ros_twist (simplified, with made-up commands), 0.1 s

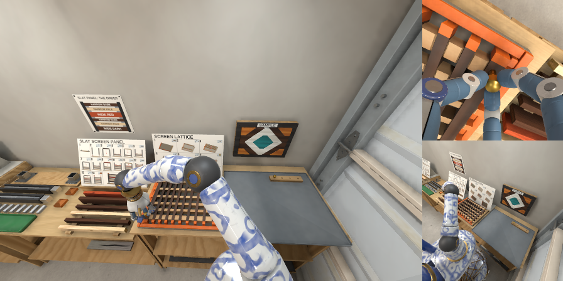R 344 479 72, 0 0 -100, -1 100 0, 10, tips 0 -14 146, 13 7 146, -10 5 146. Base. Camera 27 155 748, 80 3 -60, 4 -100 0

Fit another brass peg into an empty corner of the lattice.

twist: {linear: {x: 0.000, y: 0.003, z: -0.022}, angular: {x: 0.00, y: 0.00, z: 0.00}}
gripper: {position: 0.000}
thumb: {thumb_x: 0.000, thumb_y: 0.000, thumb_z: 0.000}
index: {index_x: 0.000, index_y: 0.000, index_z: 0.000}
middle: {middle_x: 0.000, middle_y: 0.000, middle_z: 0.000}
cmd_vel: {linear: {x: 0.000, y: 0.000}, angular: {z: 0.00}}
